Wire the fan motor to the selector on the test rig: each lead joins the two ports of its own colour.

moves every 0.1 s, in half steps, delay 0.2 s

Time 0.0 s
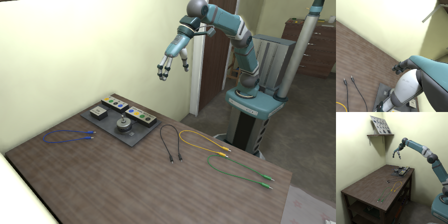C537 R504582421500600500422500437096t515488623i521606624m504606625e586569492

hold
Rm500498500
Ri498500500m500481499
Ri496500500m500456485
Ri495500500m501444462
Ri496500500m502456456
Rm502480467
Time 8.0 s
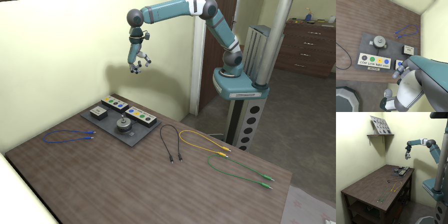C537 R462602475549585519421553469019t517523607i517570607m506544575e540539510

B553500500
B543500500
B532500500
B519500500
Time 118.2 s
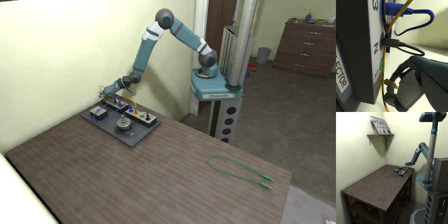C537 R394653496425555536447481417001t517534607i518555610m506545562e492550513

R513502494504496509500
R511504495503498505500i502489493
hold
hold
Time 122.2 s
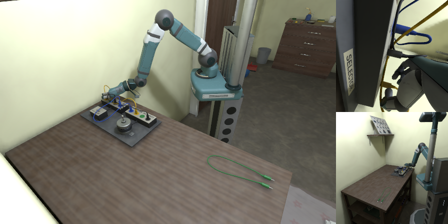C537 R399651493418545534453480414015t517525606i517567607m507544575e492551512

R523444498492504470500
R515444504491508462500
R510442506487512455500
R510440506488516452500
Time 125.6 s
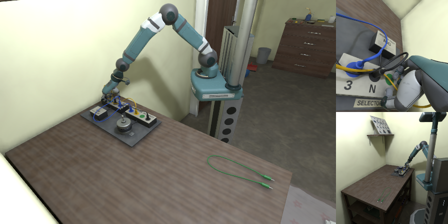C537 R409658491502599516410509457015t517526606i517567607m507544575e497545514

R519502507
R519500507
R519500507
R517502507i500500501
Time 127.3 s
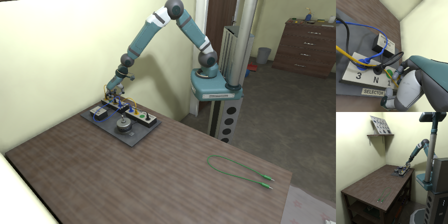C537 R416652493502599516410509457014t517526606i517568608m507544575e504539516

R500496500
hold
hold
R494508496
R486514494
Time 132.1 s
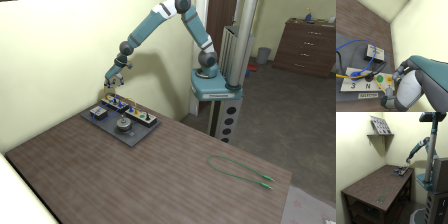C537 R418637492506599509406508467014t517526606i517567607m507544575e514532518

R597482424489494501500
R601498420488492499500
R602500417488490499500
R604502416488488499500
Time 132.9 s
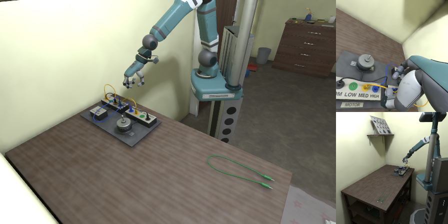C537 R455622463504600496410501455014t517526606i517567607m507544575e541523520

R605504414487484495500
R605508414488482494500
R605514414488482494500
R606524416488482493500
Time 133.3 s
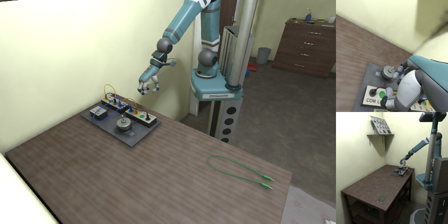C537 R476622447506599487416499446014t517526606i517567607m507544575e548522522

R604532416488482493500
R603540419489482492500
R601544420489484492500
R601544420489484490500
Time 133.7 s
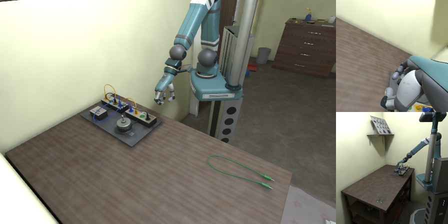C537 R496627430512597481423497436014t517526606i517567607m507544575e548522519

R601544420489484490500
R601544420489484490500
R602546422490486489500
R602546422490488489500
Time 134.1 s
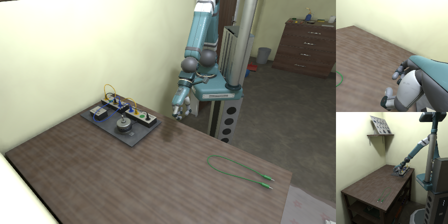C537 R516635414520595476431497428014t517526606i517567607m507544575e546524507

R602546422490488489500
R599544421492488488500
R599544421492490488500
R599546423491492486500
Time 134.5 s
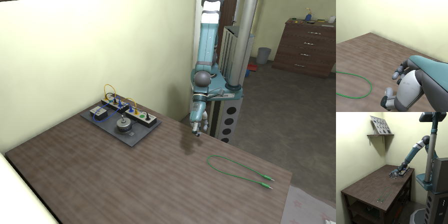C537 R536644399529592473438497422014t517526606i517567607m507544575e547530492

R599546423491492486500
R599546423494492487500
R596544427494494487500
R582540436495496489500
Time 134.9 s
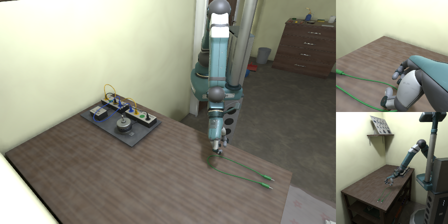C537 R556653383539587471443498418014t517526606i517567607m507544575e552539476

R566532448496496491500
R545522465497498493500
R528514480
R514506491
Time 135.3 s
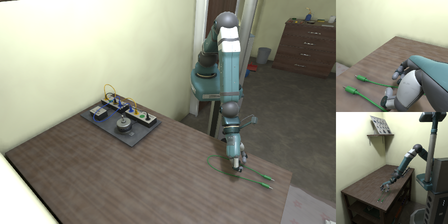C537 R572660371546584470446500416014t517526606i517567607m507544575e558549465

hold
hold
hold
R520504499498496501500
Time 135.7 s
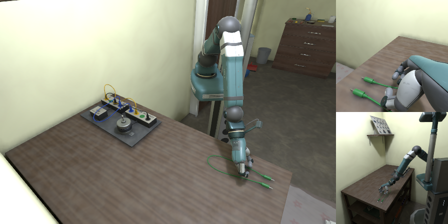C537 R577662367548582470447500415014t517526606i517567607m507544575e560552463

R543508497495490503500
R562510495493486503500
R568512494491484504500
R564514495491486504500
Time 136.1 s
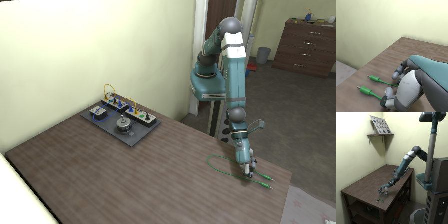C537 R583663366549582470451497413014t517526606i517567607m507544575e561553462

R555520498493488503500
R534522497496492502500
R515528499
R504522500
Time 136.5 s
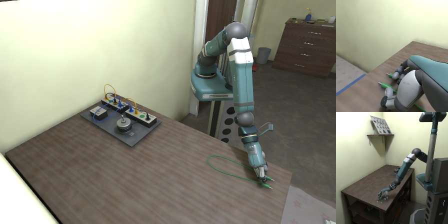C537 R595667365550582471460492409014t517526606i517567607m507544575e567557460

R501514502
R501506502i500501501
hold
hold
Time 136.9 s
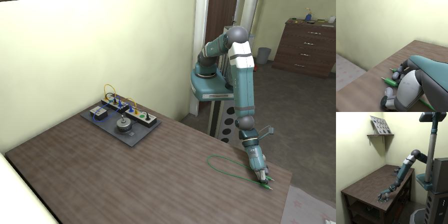C537 R596671365550582471460491409014t518527606i517567607m507544575e568560458

hold
Rt499499501
hold
Rt500504501i501495500
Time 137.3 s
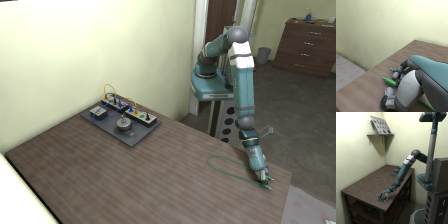C537 R596671365550582471460492409014t518527606i517568608m507544575e568560458

R497504499504502498500
R497504499507504497500i500495500
R498504496509506496500t499503500i500495500
R498504496509506496500t499502500i500495500
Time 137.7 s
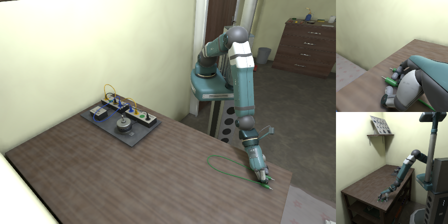C537 R596671365550582472460493409009t518530606i518564608m507544575e568560458

R497504499509506496500t499500500i500495500
R497504499507504497500t499496500i501495500
Ri501495500
Ri501495500
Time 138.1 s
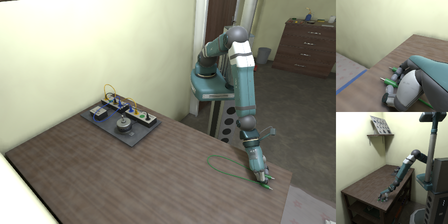C537 R596671365552582475456500410005t518532606i518559608m507544575e568560458

Ri500495500
Rt500501500i500499499
Rt500504499i500498498m500500498
Rt501507498i501496497m500500497
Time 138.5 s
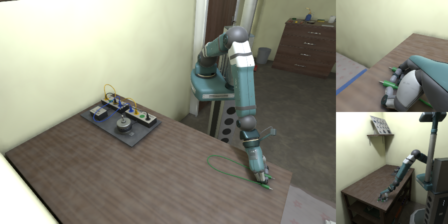C537 R596671365552582475456501410005t517528606i519554608m507544575e568560458

Rt500507498i501495497
Rt500506498i501493497m500500497
Rm500500497
Rm500500497
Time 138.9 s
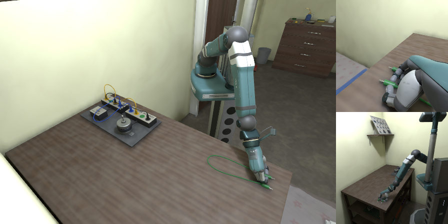C537 R596671365552582475456501410002t518532606i519555607m507544572e568560458

R500496500m500500497
R500482500
R493464503501500502500t499502497i501493496m500500497
R475452517499498507500t499500498i501495497m500500497
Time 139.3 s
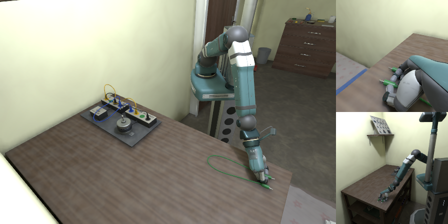C537 R596671365552582475456501410001t518533606i519555609m507544568e568560458

R451452532495494513500t499499499i501496498m500500497
R425462547493492523500i501495497m500501498
R407468560493490528500t500501499
R400470564493490532500t500502499
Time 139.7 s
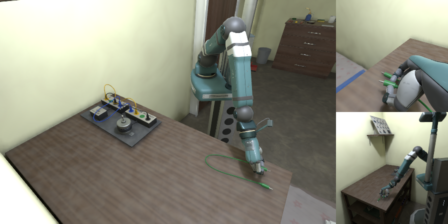C537 R588662369547585475458496409003t518532606i519555608m507544565e565552463

R400468564493490532500t500503498i501495497
R400468564496490533500t500504498i501494497m500500499
R398468565498492532500i501493497
R396470566498494532500t500504498i502493496
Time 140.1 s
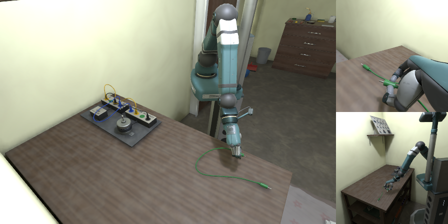C537 R567655382529592473467483407003t518532606i519555608m507545564e557542473

R395470564499494534500
R397470563500496533500
R397468563501496535500
R395470564503498534500
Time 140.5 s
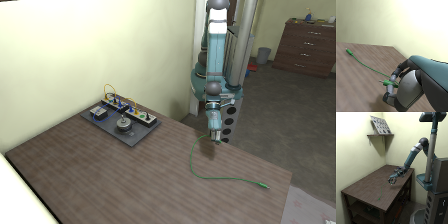C537 R546649396508596472476475406002t518533607i520555609m507545563e550534484

R395470564503498534500
R395470564506500535500
R394470565508500534500
R394470565510502535500
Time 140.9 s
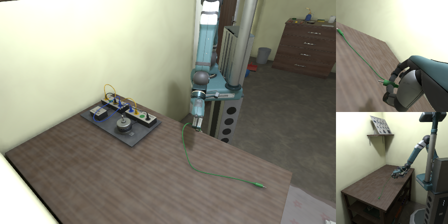C537 R525643409485595473484471405002t518533607i520555609m507545563e546528496

R394470565510502535500
R393470563512504534500
R391470564514504533500
R391470564516504532500
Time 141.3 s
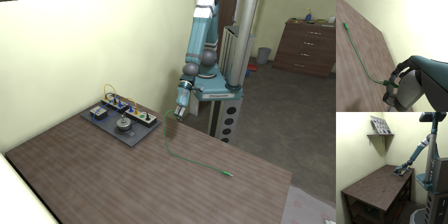C537 R503636422463590479490474404002t518533607i521555609m507545563e545525507

R392472566516504532500
R392472566517504532500
R393486563519504531500
R400516559520504528500
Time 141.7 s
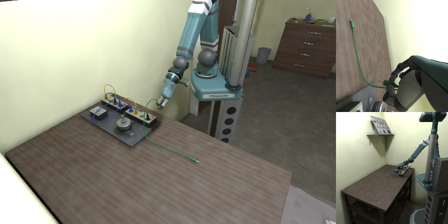C537 R481630435443581490493483402002t518533607i521555609m507545563e545523514

R413548551518504523500
R436570538511504514500
R455576526506504508500
R469566519502506504500i499493496m500500499
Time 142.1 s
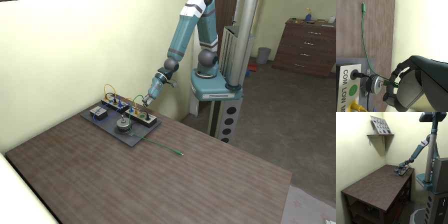C537 R463635446429571501493494400002t518533607i521555609m507545563e538525512

R477548516501506502500t500500498i499495497
R484530512i499496498m500500501
R490518507t500502499i501494498
Rt500503499m500500503
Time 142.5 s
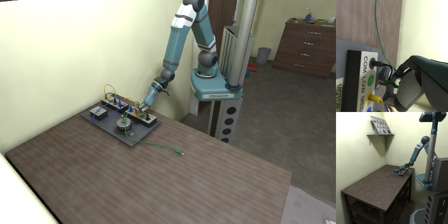C537 R457647450428569505489496401002t518533606i519555608m507545563e526530503

hold
hold
hold
R504502500498496510500
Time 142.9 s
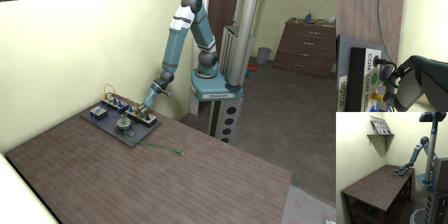C537 R456649450427569505489496401002t518533607i518555609m507545565e524532502

R508504498498492519500
R511508499497492521500
R508508498497492521500
R506506499497494517500
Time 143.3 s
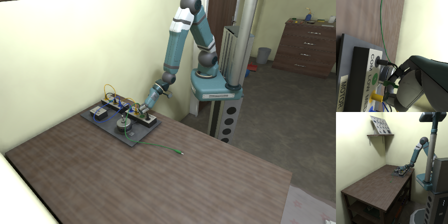C537 R457649450422562502493494400002t518533607i518555610m507545565e523532500

R504502498499496512500
hold
hold
hold
